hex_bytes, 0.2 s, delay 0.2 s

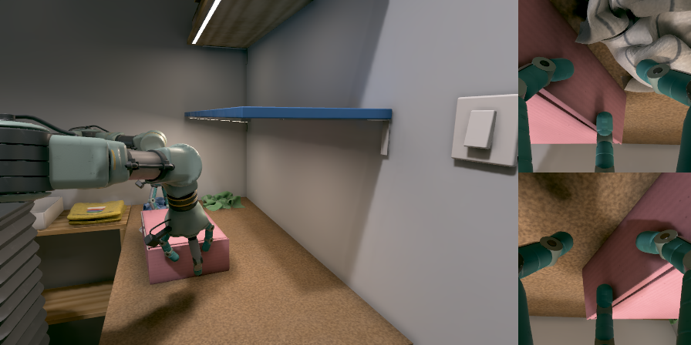R -150 318 696, 3 94 34, -42 -30 86, 65, tips 0 -41 147, 36 20 146, -35 20 147. L -296 316 1056, 27 94 -22, -31 30 90, 65, tips 0 41 147, 36 -19 146, -35 -20 146. Base. Camera 385, 0 17 99, 100 -1 0

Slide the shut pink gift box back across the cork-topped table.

75D7DD80F80A7F782B86D8008008008008008008008008007227F082D7F580F82986E800800800800800800800800800800800800
